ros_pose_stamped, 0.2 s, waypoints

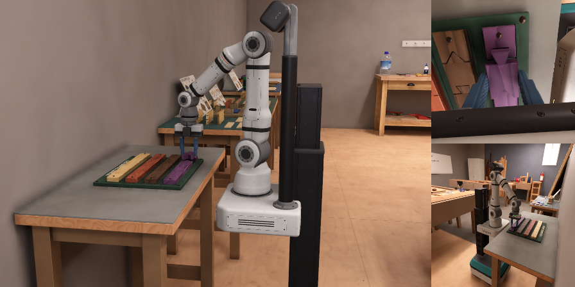R 332 -88 59, 0 1 -100, -100 -1 0, 43. Base. Camera -129 1768 505, 18 -96 -21, -98 -18 0
pose: {position: {x: 0.3317, y: -0.0879, z: 0.0586}, orientation: {x: -0.712, y: 0.702, z: 0.001, w: 0.004}}
gripper: {position: 0.0428}
base: {forward: 0.0000, left: 0.0000, turn_left: 0.000}

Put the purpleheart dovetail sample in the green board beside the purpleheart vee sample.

pose: {position: {x: 0.3317, y: -0.0871, z: 0.0549}, orientation: {x: -0.712, y: 0.702, z: 0.001, w: 0.004}}
gripper: {position: 0.0341}
